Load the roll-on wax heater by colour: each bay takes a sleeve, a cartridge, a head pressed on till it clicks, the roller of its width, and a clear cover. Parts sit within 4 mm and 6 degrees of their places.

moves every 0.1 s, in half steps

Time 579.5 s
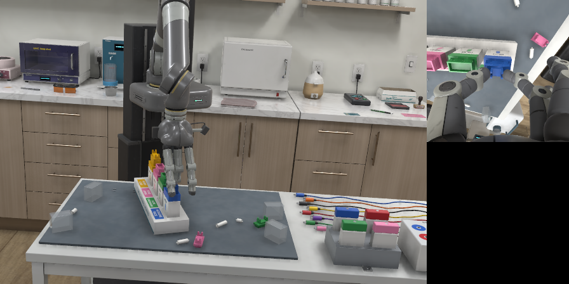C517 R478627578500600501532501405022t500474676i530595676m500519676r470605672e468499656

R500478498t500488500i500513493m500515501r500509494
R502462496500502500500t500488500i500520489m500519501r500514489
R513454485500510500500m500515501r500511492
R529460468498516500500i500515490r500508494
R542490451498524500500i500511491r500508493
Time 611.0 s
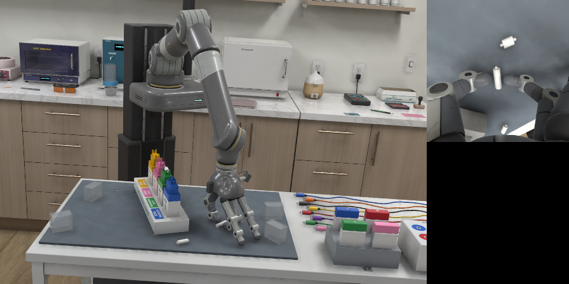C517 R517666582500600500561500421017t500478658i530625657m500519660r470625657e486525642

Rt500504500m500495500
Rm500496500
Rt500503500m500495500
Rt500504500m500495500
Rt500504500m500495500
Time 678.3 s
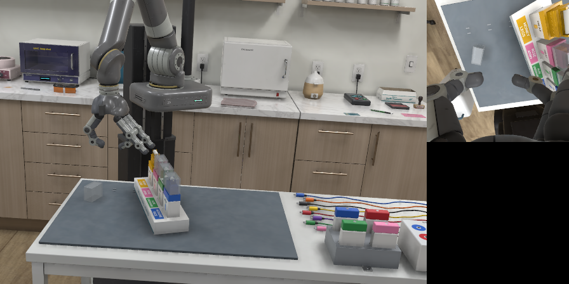C517 R424622617504600500597496476047t500464657i530622659m500534660r470623658e436480683

R419556503500530500500i500503497
R434574502500524500500i500503497
R460588501498514502500
R482594500498506502500i500504496
R498582502
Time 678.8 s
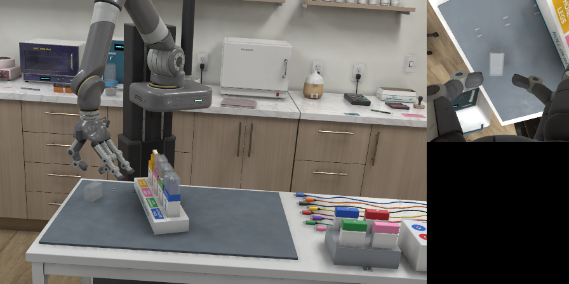C517 R411645618505600499592495461047t500464657i530622659m500534660r470623658e425491671

R502560500
R502530500
R502508500
hold
hold
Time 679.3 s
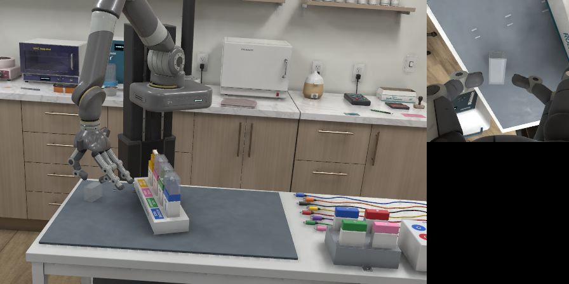C517 R411651618504600499592496461047t500464657i530622659m500534660r470623658e423496666

R502524500
R502546502
R502540502
R500522500
R500510502
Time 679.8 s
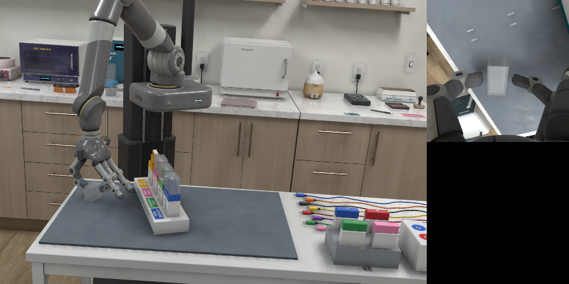C517 R412659618504600499592496461047t500464657i530622659m500534660r470623658e421501662

hold
hold
hold
Rt500503501i500503497m500496500
Rt500504501
Rt500504500m500495500
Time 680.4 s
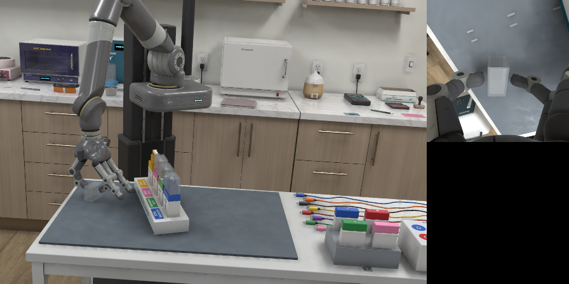C517 R412659618504600499592496461042t500466658i530622660m500531660r470623658e421502662

Rt500504500i500503497m500495500
Rt500506500m500495500
Rm500495500
Rt500504500m500495500
Rt500503500m500495500
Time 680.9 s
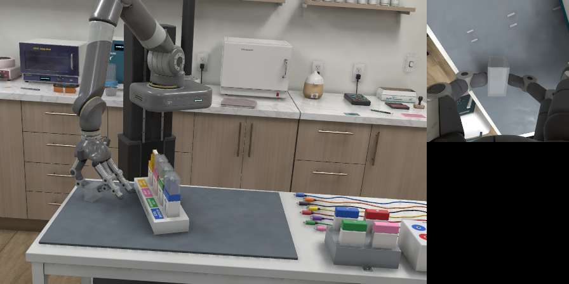C517 R412659618504600499592496461030t500471658i530621660m500525660r470623658e421502662

Rt500499499m500499499
Rt500500499i500503498m500497498r500500499
Rt500502498i500499501m500494497r500496503
Rt500504498i500494505m500493497r500492506
R500498500i500492506r500492506
R500488500t500505499i500491507m500493498r500495504
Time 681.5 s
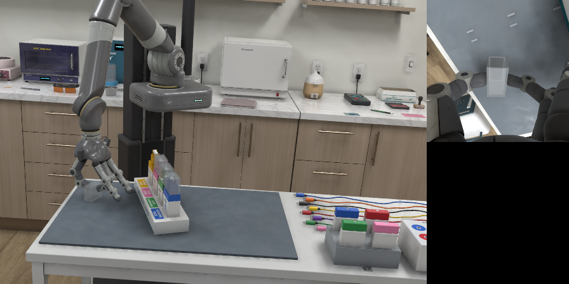C517 R412659618504600499592496461028t500472657i530617664m500523659r470611668e421501662

R500476500i500492505r500498501
R500456500i500492505
R502438500t500505498i500493505r500500499
R504422500i500492505m500492497r500502499
R510412503500496500500
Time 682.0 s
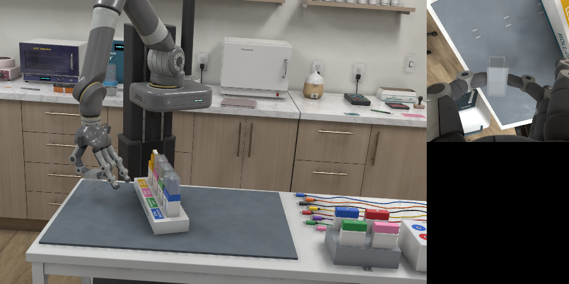C517 R412645618504600498592496461027t500472658i530606671m500523660r470604673e425492670

R527412510500488498500i500499500
R547420516498480496500i500499500
R562436521498474496500i500498500
R572448524498468496500
R580458527498466496500i500495502
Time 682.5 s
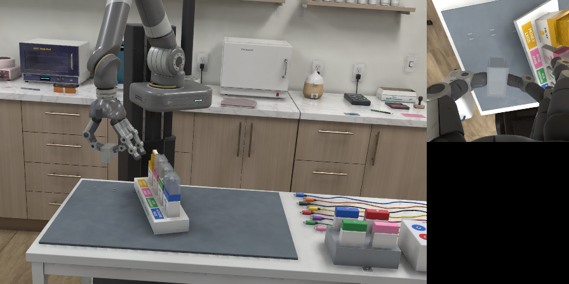C517 R426625623507600497598493481027t500472658i530600674m500523660r470607671e434479686

R582464529497464494500i500495502
R584468529497462492500
R586472529499464492500
R586476529499464492500
R584482527499464492500
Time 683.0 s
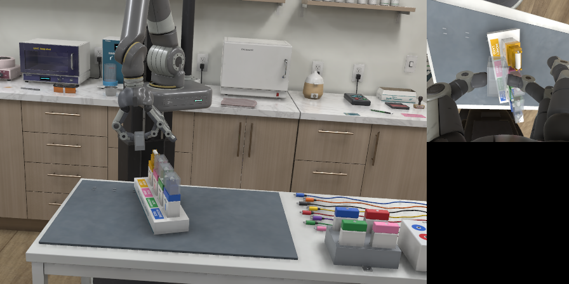C517 R449616631513599498598487517027t500472658i530595676m500523660r470607671e442473697

R564498522501472494500
R541514514500482496500
R518514506
R504506500500498498500
hold
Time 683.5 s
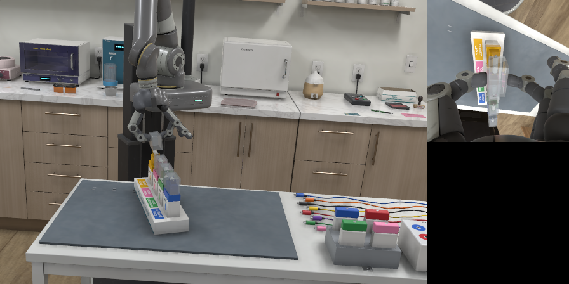C517 R460617634516599500594485531027t500472658i530595676m500523660r470607671e444473697

hold
R500508500
R500516502
R500524502
R498530502
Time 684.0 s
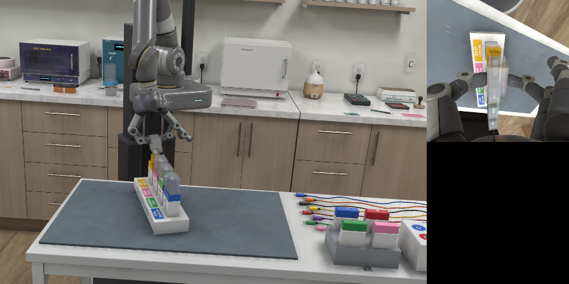C517 R460620634516599500594484531027t500472658i530595676m500523660r470607671e442474694

R498524502
R498512502
R502504500
R506504499500500502500
R508506497501500512500
